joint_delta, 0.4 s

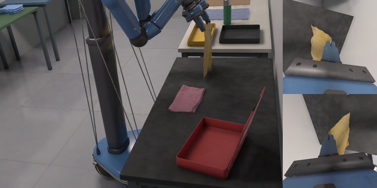R joints -45 17 114 -19 -108 -60, 473 79 300, 47 4 -88, -88 -8 -47, 1. L joints 12 -3 135 4 -104 -96, 456 285 273, 47 4 -88, 88 7 47, 2. Torso joints 786. Base. Camera 886 -1685 923, -37 80 -48, 93 36 -11

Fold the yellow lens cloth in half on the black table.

R500500500500501500499 L500500500500501500498 B500500500
